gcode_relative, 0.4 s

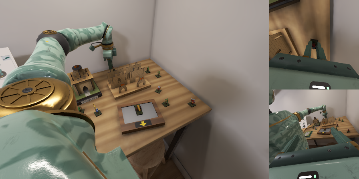R 352 -135 1144, -18 98 -7, 98 17 -12, 110. L 394 692 912, 1 0 -100, 53 85 1, 17. Base. Head 55 43. Camera 134 68 1330, 42 59 -68, 81 -58 0

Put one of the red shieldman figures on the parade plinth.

T2 G91 G1 X-0.3 Y-35.2 Z70.7 A-0.3 B0.0 C-6.8 S14.4
